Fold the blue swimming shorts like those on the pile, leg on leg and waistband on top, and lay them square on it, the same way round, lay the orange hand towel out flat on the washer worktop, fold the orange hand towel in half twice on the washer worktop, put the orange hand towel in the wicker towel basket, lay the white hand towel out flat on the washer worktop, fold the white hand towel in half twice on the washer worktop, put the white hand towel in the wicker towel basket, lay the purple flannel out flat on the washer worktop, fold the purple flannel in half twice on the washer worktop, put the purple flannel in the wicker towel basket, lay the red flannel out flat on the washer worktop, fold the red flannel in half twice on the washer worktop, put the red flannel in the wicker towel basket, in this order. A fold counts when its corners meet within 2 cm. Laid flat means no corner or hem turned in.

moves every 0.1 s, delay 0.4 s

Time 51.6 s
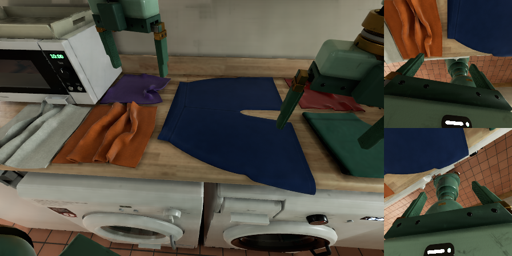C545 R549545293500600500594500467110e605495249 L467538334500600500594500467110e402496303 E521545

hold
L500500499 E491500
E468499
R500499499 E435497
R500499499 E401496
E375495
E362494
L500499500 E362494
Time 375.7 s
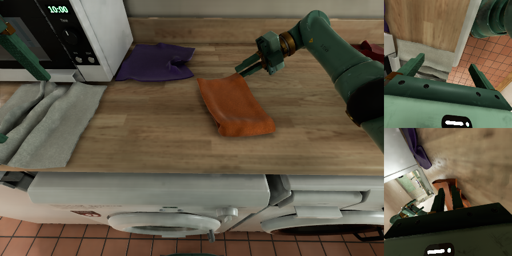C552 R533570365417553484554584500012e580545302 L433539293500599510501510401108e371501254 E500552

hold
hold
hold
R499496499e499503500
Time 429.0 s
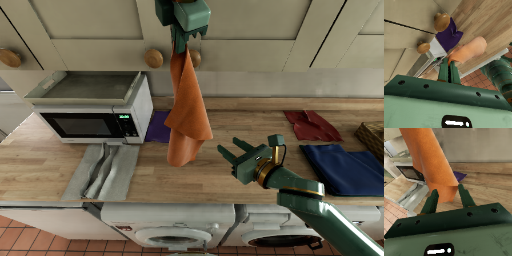C546 R522590326450528582585500552049e602600238 L487533350484587547553547430003e430495297 E500546

L498501500499488496500
L498501500499487496500
L498501500499487496500
L499502500500487497500
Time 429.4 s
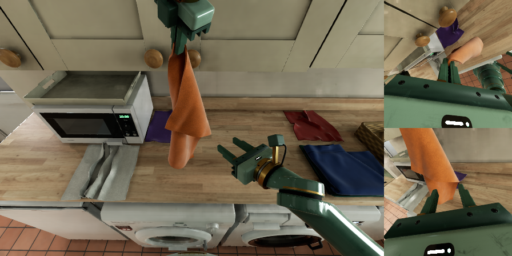C546 R522590326450528582585500552049e602600238 L486534351481589542568543441003e432494296 E500546

L498501500500487497500
L498501500500488496500
L498501500500488496500
L498502500500487497500
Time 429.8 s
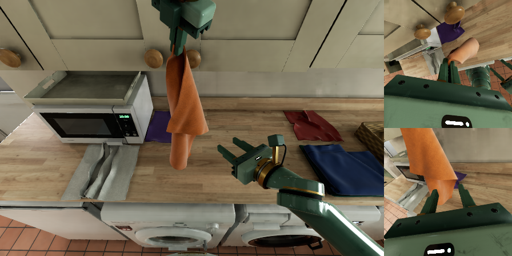C546 R522590326450528582585500552049e602600238 L485534351478590537580539455003e435492295 E500546

L498502500500487497500
L498502500500487497500
L498502500500487496500
L498502500500487496500
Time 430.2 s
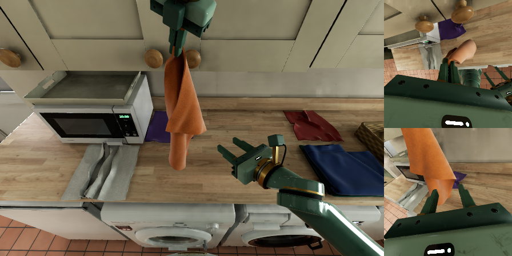C546 R522590326450528582585500552049e602600238 L485535351476591533589534471003e437491294 E500546

L498501500500488497500
L498501500500488497500
L499502500500487497500
L498502500500487497500
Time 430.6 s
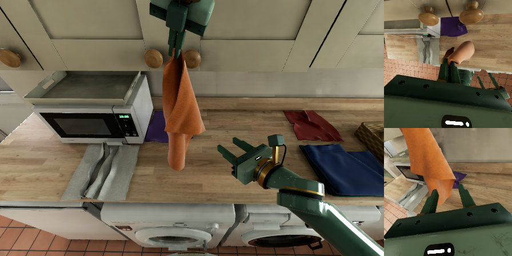C546 R522590326450528582585500552049e602600238 L484536351475593528595529489003e439490294 E500546

L498502500500487496500
L498502500500487496500
L498502500500488497500
L499502500500489497500
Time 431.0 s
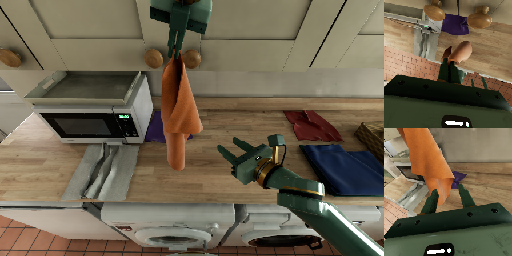C546 R522590326450528582585500552049e602600238 L483537351474594523597525506003e441490294 E500546

L499501500500491498500
L499501500500493498500
L499500500501495499500
L499500500500497499500
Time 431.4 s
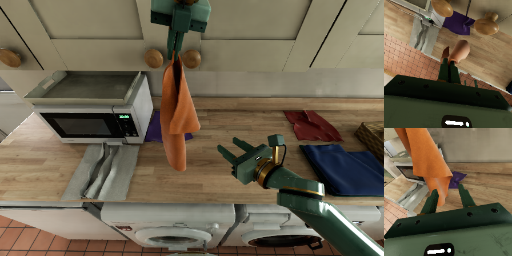C546 R522590326450528582585500552049e602600238 L482538352475595519595521522003e442490294 E500546

hold
hold
hold
hold
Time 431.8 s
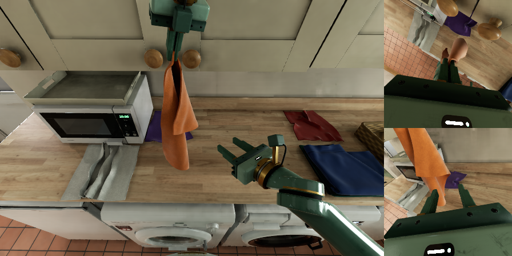C546 R522590326450528582585500552049e602600238 L482539352476596517593518531003e442490294 E500546

hold
hold
hold
hold
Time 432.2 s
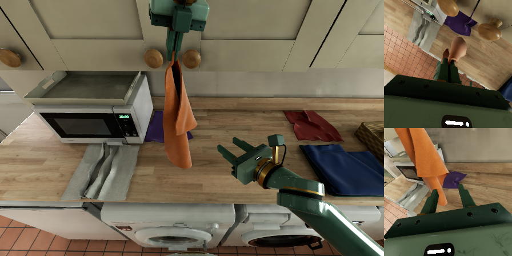C546 R522590326450528582585500552049e602600238 L482539352476596517593518531003e442490294 E500546

hold
hold
hold
hold
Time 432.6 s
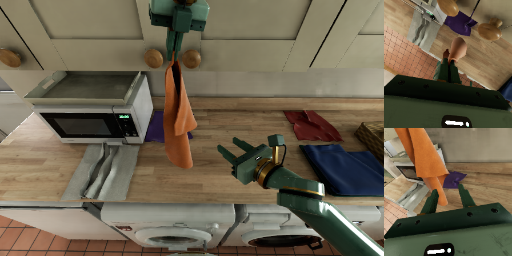C546 R522590326450528582585500552049e602600238 L482539352476596517593518531003e442490294 E500546

hold
hold
hold
hold
